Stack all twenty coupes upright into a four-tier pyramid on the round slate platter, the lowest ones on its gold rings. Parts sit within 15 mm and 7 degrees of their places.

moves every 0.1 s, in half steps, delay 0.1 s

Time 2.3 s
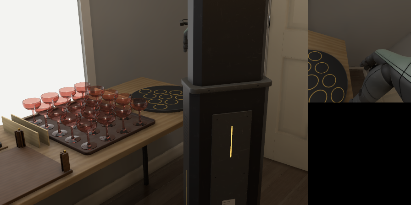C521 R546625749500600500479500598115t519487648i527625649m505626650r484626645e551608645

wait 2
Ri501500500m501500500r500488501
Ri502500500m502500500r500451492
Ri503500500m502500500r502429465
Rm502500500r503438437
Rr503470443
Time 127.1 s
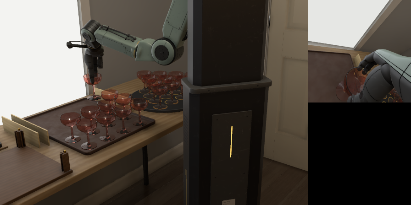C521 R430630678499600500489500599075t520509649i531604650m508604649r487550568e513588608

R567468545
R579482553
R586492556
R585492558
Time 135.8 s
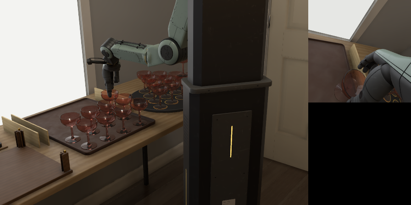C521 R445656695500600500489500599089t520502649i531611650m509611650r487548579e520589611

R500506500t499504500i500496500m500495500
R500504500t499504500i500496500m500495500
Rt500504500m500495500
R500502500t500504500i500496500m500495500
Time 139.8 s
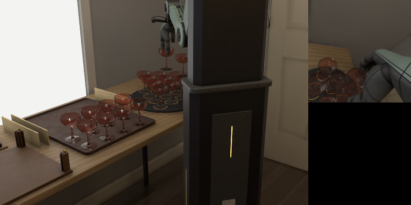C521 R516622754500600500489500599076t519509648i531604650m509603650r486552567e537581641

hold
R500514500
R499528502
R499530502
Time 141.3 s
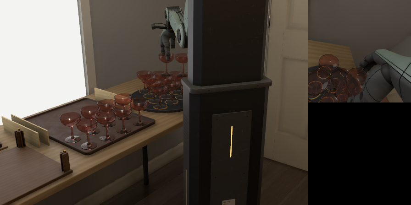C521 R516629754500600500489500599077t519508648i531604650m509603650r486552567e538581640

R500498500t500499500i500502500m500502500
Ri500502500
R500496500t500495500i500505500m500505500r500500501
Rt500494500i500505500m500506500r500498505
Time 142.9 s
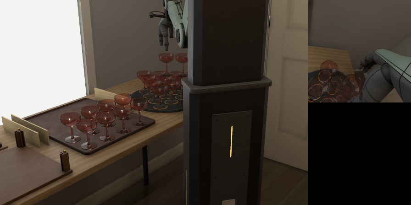C521 R511612749500600501489499599094t519500648i531613650m508613650r487549579e536582638

R438486425
R433498417498498499500
R434506416
R434514416498498499500
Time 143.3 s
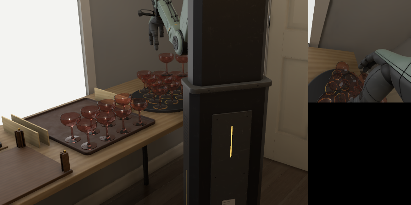C521 R497611731500600500488500599095t519499648i531613650m508614650r487549579e532587627

R434520416497496501500
R435524417
R436528419500498500500
R436530421500498500500
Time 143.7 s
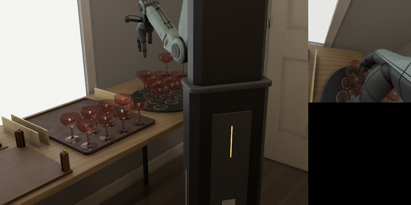C521 R483616713500600501486499599095t519499648i531613650m508614650r487549579e532591614

R436528419
R436528419497498501500
R436528421497496501500
R436528419
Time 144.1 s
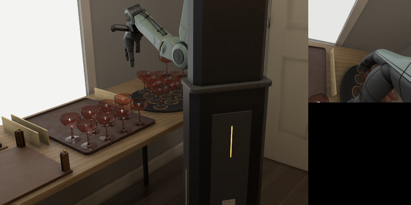C521 R470621697500600500485500599095t519499648i531613650m508614650r487549579e532592607

R436528419
R436528419500498500500
R436528421
R436528421497498501500
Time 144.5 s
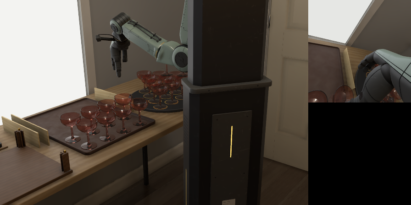C521 R456627679501600501484499599095t519499648i531613650m508614650r487549579e532593601

R436528421497496501500
R436528421
R436528419
R436528419499498502500
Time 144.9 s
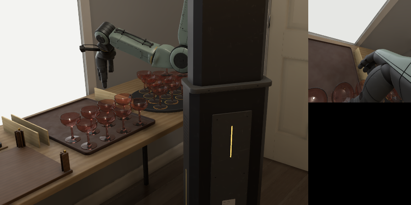C521 R442634661501600501483500598095t519499648i531613650m508614650r487549579e529593598

R436528419
R436528421497498501500
R436526421
R437526422497498501500
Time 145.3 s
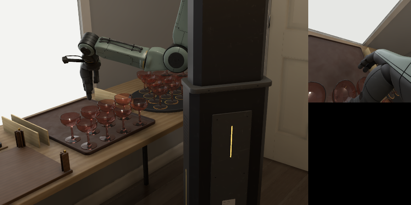C521 R428640643500600500482500598095t519499648i531613650m508614650r487549579e522592596

R439528423499496502500
R446532432
R457532446
R474528466498498499500
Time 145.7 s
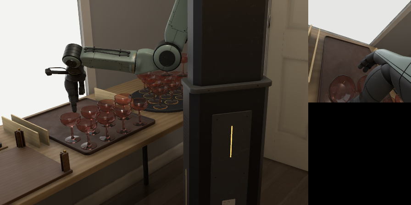C521 R415647627500600501480499598095t519499648i531613650m508614650r487549579e513589593

R488520483
R494510493
hold
hold
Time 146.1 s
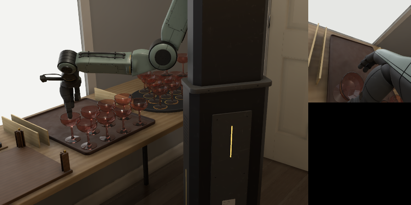C521 R412650623500600500479500598095t519499648i531613650m508614650r487549579e509588591

hold
R502516501t500502500i500498500m500499500
R502532501t500505501i500499500
R502532501t500509501i500497501m500496500r500500498
R500524500t500504500i500498500m500498500r500500501
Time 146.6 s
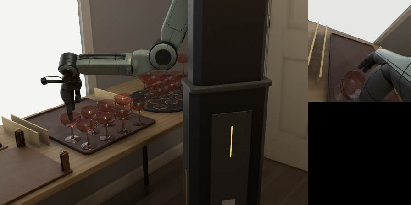C521 R412654623500600500479500598093t519500648i530612650m508613650r487549579e509588592

R500514500t500503500i500496500m500495500r500500501
R500508500t500502500m500495500
R500504500t500504500i500496500
Ri500496500m500495500
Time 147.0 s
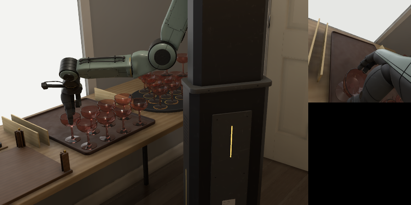C521 R412658623500600500479500598083t519506649i530608650m508608650r487549580e508588592

R500502500t500503500i500496500m500495500
Rt500498500i500501500m500495500
R500502500t500503500i500499500m500499500r500500499
R502504501t500510500i500497500m500498499r500500496
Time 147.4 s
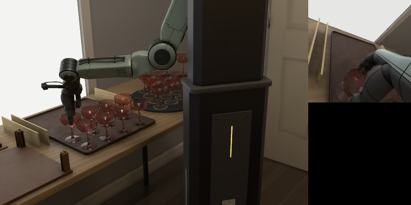C521 R412658623500600500479500598079t519507649i530606650m508604650r487549580e508587592

Rt501515500i500494500m500496499
Rr500500496
Rt500513499i500493500m500492499r500500497
Rr500500497
R501500498r500500497
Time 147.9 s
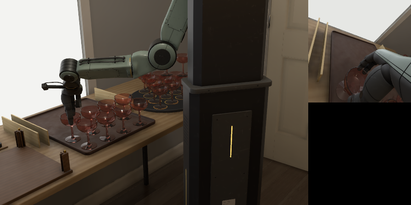C521 R412659623500600500479500598075t520510649i531605650m508605650r487549575e508588592

R501490498r500501497
R500478500
R497456501500498500500i499494500m500493500r500501497
R500436500500494500500
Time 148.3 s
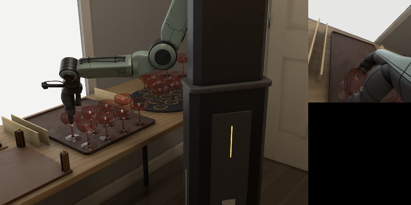C521 R413655623500600500479500598075t519510649i531605650m508604649r487550571e509588592

R500418500500492500500r500501497
R502406501500490500500
R507406508500486500500
R516416517500484500500
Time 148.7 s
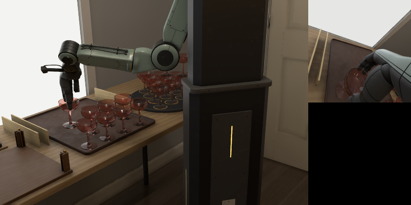C521 R412639623500600500473500596075t519510649i531605650m508604650r487551568e511589592

R530434530500482500500
R543450545500482500500
R559470557501484498500
R568484567501484498500
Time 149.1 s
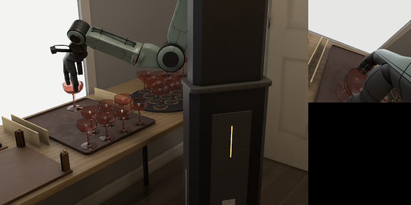C521 R419624630499600500461500592075t519510649i531605650m508604650r487551568e517591594

R574492573500484500500
R574494573500484500500
R576494573500484500500
R575496575502484501500
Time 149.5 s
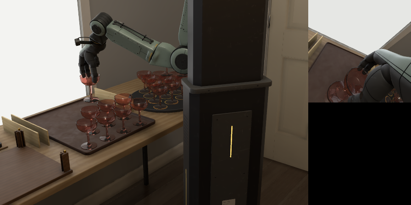C521 R437622647500600499448501585075t519510649i531605650m508604650r487551568e533594595

R573496574502484501500
R574496573501484498500
R576496573501484498500
R573496574503484499500
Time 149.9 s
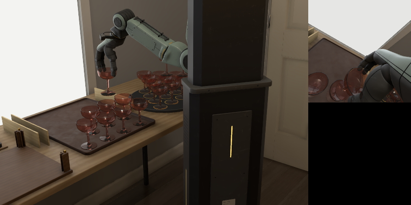C521 R453621664500600499437501578075t519510649i531605650m508604650r487551568e540594595

R573496574503484499500
R576496573501482498500
R576496573500482500500t501513500r500501499
R573496574502484501500
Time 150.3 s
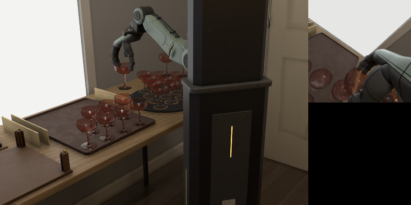C521 R468620678500600499428500570075t519510649i531605650m508604650r487551568e541594597

R574496573501484498500
R576496573501484498500
R575496575501484498500
R573496574501484498500
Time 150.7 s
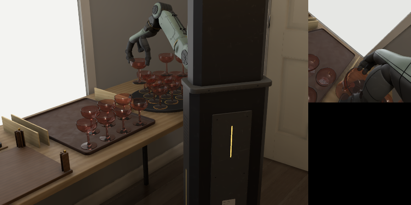C521 R484619695499600500420500560075t520510649i531605650m508604650r487552567e540593606

R574494573501484498500
R576496573501484498500
R574496573501484498500
R574496573500484500500
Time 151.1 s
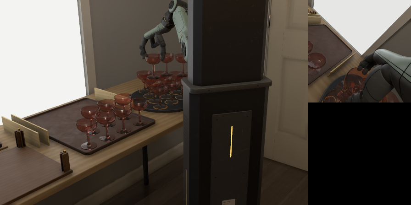C521 R501619711500600500413500549075t520510649i531605650m508604650r487552567e541590621

R571498571500484500500
R565502564501484498500
R553506552501486498500
R539508538501490498500
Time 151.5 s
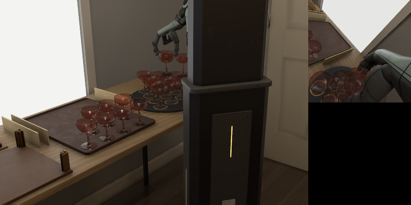C521 R518619728499600499407500536075t520510649i531605650m508604650r487552567e547581640

R524510524501494498500
R510510511502496501500
hold
R500500500501500498500
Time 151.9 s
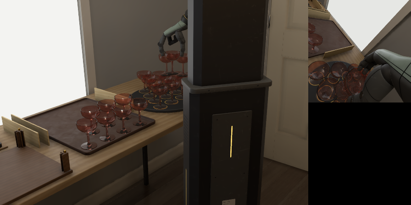C521 R523622733499600500405499531075t520510649i531605650m508604650r487552567e549579644

hold
hold
R500514500
R498528499
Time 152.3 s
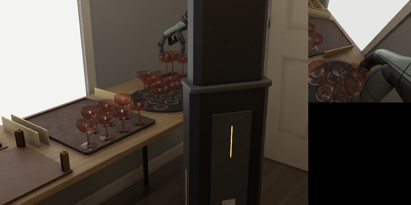C521 R523621733500600500405500531075t520510649i531605650m508604650r487552567e549579644

R498530499
R500524500
R500518500
R500510500
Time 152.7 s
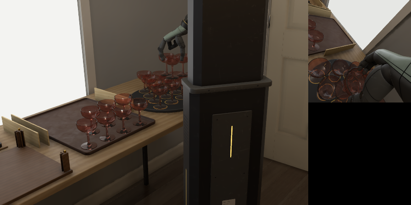C521 R523628733500600500405500531075t520510649i531605650m508604650r487552567e549580643

R500504500
hold
hold
R500502500t501510500i499495500m500495499
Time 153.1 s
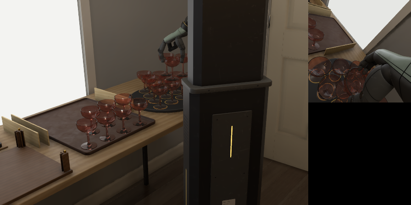C521 R523629733500600500405500531075t520510649i531605650m508604650r487552567e549580643

Rt500503500i500498500m500498500
Rt500499500i500501500m500501500
R500500500
R500498500t500499500i500501500m500501500
Ri500501500m500501500
R500496500t500497500i500503500m500503500
Rt500493500i500506500m500506500r500499504
R500496500t500494500m500505500r500498506
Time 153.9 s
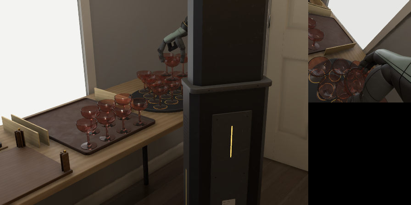C521 R523629733500600500405500531080t520507649i531607650m508606650r487552567e549580643

Ri500502500m500502500r500499506
Rt500499500r500499507
Ri500499500r500499506
R500498500r500498505
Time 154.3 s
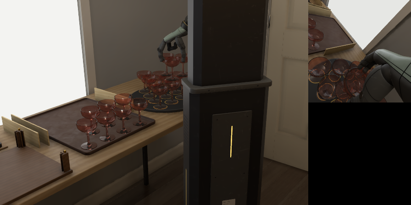C521 R523629733500600500405500531090t520501649i531611650m508611650r487550575e549580643

R500488500r500499503
R498472499
R495450496500504500500
R491432491500510500500t500498500i500502500m500502500
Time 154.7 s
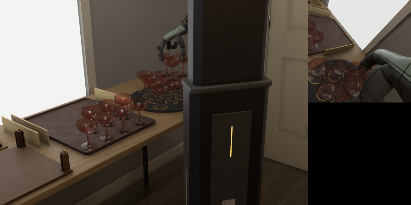C521 R522626733500600500405500531090t520501649i531611650m508611650r487548579e549580644

R476436476500514500500i500503500m500503500
R460452459499518502500t500498500
R441474441497520501500i500501500
R429490429498522499500
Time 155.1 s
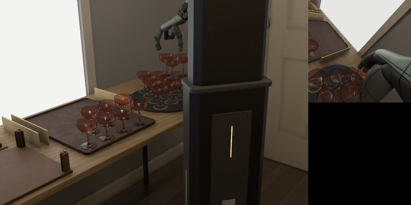C521 R517612728500600501409500541095t520499649i531613650m508613650r487548579e546583639

R425500425500524500500
R423506424500522500500
R425516425499522502500
R428524428499522502500
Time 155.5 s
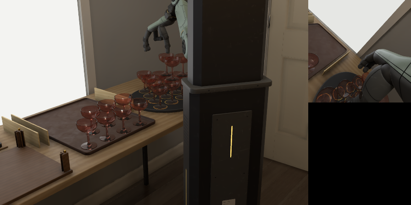C521 R499612710500600500419500558095t520499649i531613650m508613650r487548579e540591617

R429530429499522502500
R428536428500522500500
R428538428500522500500
R429536431499522502500
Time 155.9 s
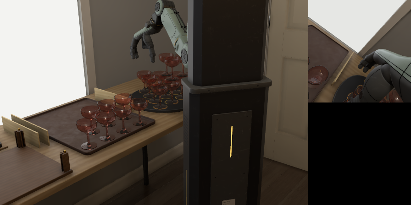C521 R485618696500600500429500570095t520499649i531613650m508613650r487548579e540594605

R430538432499522502500
R429538429499522502500
R429538429499522502500
R429538429499522502500
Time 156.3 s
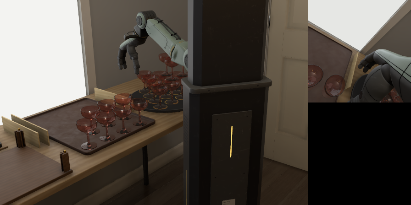C521 R469626680500600500442500582095t520499649i531613650m508613650r487548579e542595595

R429536431499522502500
R429536431500522500500
R427536430499522502500
R428538428499522502500
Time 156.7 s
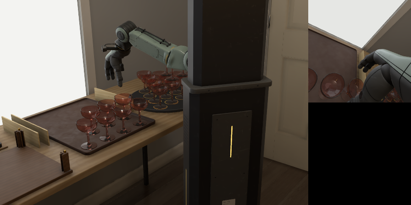C521 R454635665501600500457500590095t520499649i531613650m508613650r487548579e541595593

R431538430499522502500
R430536432499522502500
R440538441497520501500
R451540453497518501500
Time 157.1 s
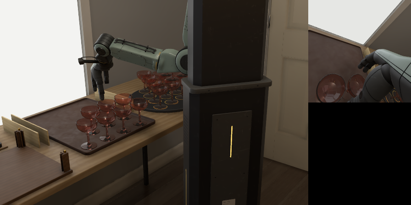C521 R436644647500600501475499597095t520499649i531613650m508613650r487548579e529593595

R470532470497514501500
R487522485500508500500
R495510496
hold
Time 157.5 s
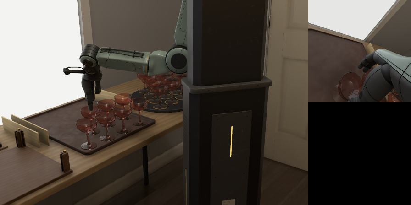C521 R431650642500600501484499599095t520499649i531613650m508613650r487548579e524592595

R500500500
hold
R500504500t500501500i500498500m500498500
R502516501t500503500
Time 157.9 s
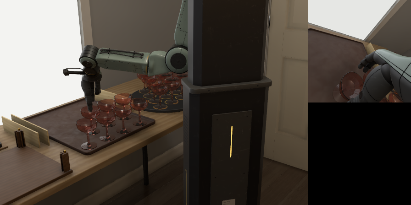C521 R430651642500600501484499599095t520499649i531613650m508613650r487548579e524592595

R502530501498500499500t500507501i500496501m500496500r500500498
R500532500t500502500i500498500m500498500r500500501
R500524500t500504500i500496500m500495500r500500501
R500514500m500495500
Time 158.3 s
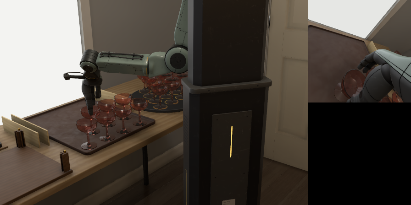C521 R431656642501600500484500599087t520503649i531610650m508610650r487548579e523592595

R500508500t500503500i500496500
Rt500503500i500496500m500495500
R500502500t500503500i500496500m500495500
R500502500t500503500i500496500m500495500
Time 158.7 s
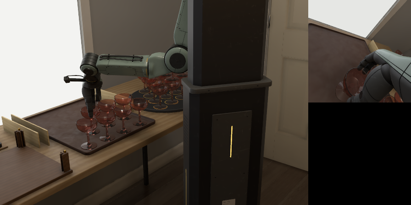C521 R430658642500600500484500599080t520506649i531606650m508605650r487548580e523592595

Rt500501500i500499500m500499500
R501502498t500506500i500498500m500498499r500500498
R501504498t500512500i499496500m500496499r500500496
Rt500513500i499495500m500494499
Rt500513500i499493500m500492500r500500496
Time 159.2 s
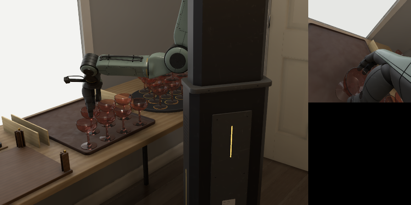C521 R430659641500600500484500599076t520508649i531604650m508603649r487549577e523592595

Rr500500497
Ri500493500r500500497
R500500500r500500497
R500492500r500501497
